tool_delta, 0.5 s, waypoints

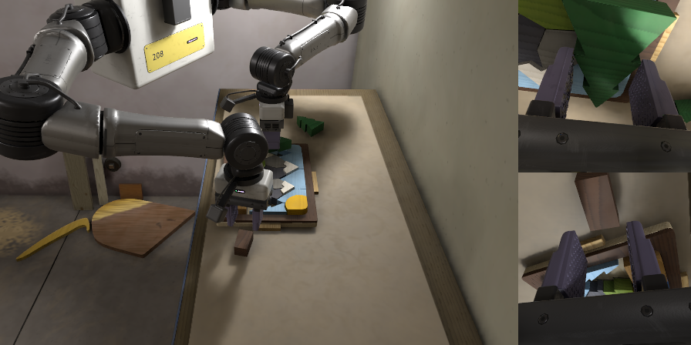R -28 580 616, 0 100 0, -97 0 24, 38. L 27 568 877, 0 100 -1, 2 1 100, 51. Base. Camera 653, 0 61 79, 100 0 0

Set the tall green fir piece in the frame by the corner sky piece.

R521499515 L499500508498500500493 B500500500
